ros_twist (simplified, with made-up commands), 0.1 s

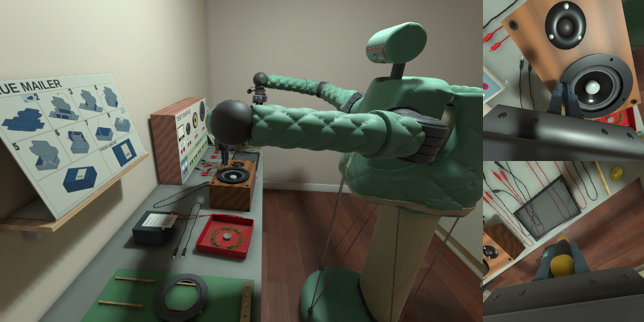R 590 -532 1138, 0 1 -100, -33 -94 -1, 29. L 724 -81 978, 0 -1 -100, -75 67 0, 8. Base. Camera 495 952 1443, 13 -91 -40, -99 -14 1

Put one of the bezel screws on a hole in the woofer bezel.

right_twist: {linear: {x: 0.000, y: 0.000, z: 0.000}, angular: {x: 0.00, y: 0.00, z: 0.00}}
right_gripper: {position: 0.019}
left_twist: {linear: {x: 0.001, y: -0.008, z: -0.015}, angular: {x: 0.00, y: 0.00, z: 0.00}}
left_gripper: {position: 0.001}
cmd_vel: {linear: {x: 0.000, y: 0.000}, angular: {z: 0.00}}
